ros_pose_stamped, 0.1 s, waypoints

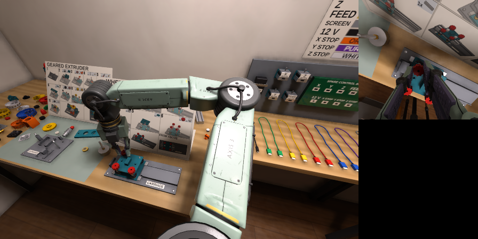R 508 314 75, -1 0 -100, 45 -89 0, 22. Base. Camera 238 21 523, 73 18 -65, 24 -97 0
pose: {position: {x: 0.5076, y: 0.3141, z: 0.0751}, orientation: {x: -0.973, y: -0.232, z: 0.004, w: 0.001}}
gripper: {position: 0.0220}
base: {forward: 0.0000, left: 0.0000, turn_left: 0.000}

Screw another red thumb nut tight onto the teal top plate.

pose: {position: {x: 0.5087, y: 0.3149, z: 0.0761}, orientation: {x: -0.966, y: -0.257, z: 0.000, w: 0.001}}
gripper: {position: 0.0292}
base: {forward: -0.0001, left: -0.0004, turn_left: 0.000}
